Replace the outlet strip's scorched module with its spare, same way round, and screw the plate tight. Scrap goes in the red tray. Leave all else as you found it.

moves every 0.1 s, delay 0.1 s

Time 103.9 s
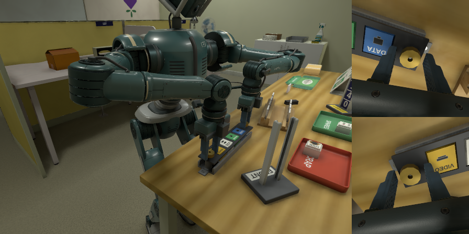C526 R526596374499600501564500577042e456529349 L569595422502600499547500588042e627543471

R500500500499484500500 L500500500500484500500
R500500500500495500500
hold
R500500500500500500460 L500500500500500500460
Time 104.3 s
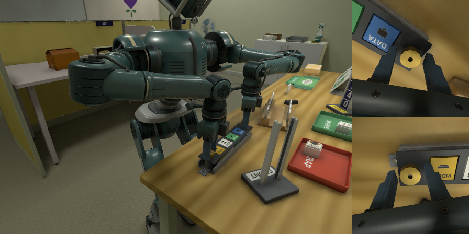C526 R526596374499600500552500585042e457529349 L569595422502600499534501594042e627543471

R500500500500500500460 L500500500500500500460
R500500500500500500464 L500500500500500500463
hold
R500500500500503500500 L500500500500503500500
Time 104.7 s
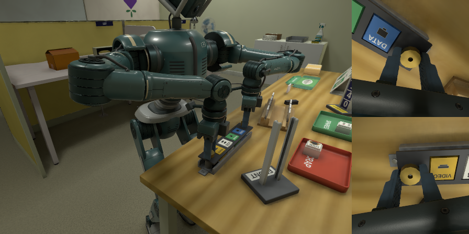C526 R526596374499600500552500585028e457529349 L569595422502600499533501594028e627543471

R500500500500517500500 L500500500500517500500
R500500500500534500500 L500500500500533500500e500495499
R500500500500546500500 L500500500500545500500
R500500500500551500500e500498500 L500500500500552500500
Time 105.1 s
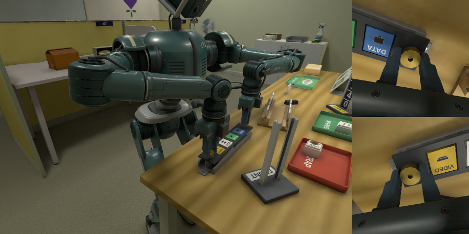C526 R526596374499600500584500555028e457530349 L569595422502600499570500571028e627542471

R500500500500554500500 L500500500500554500500
R500500500500554500500 L500500500500554500500
R500500500500554500500e499498500 L500500500500555500500
R500500500499555500500 L500500500500555500500
